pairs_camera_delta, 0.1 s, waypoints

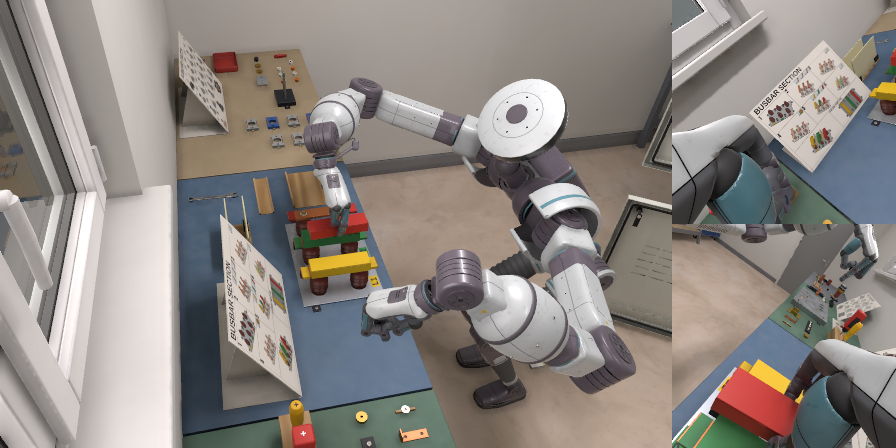R 4 0 1646, -2 76 65, 24 64 -73, 25, tips 21 26 153, 22 88 154, 9 55 79. L 104 232 1185, -2 75 66, 98 16 -15, 0, tips 30 -55 100, 26 -59 154, 8 -55 93. Base. Camera 1262, 2 -75 -66

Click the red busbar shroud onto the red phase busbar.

R: position x=-30 y=-67 z=+75 rotation rx=+0.5 ry=+0.3 rz=-0.3 grip=-14 thumb thumb_x=+2 thumb_y=+29 thumb_z=-7 index index_x=+4 index_y=-28 index_z=-8 middle middle_x=+0 middle_y=+0 middle_z=+0 | L: position x=+0 y=+1 z=+1 rotation rx=+0.4 ry=-0.3 rz=-0.1 thumb thumb_x=+1 thumb_y=+0 thumb_z=+0 index index_x=+0 index_y=+0 index_z=+0 middle middle_x=+0 middle_y=+0 middle_z=+0 | base forward=+0 left=+0 turn_left=+0.1
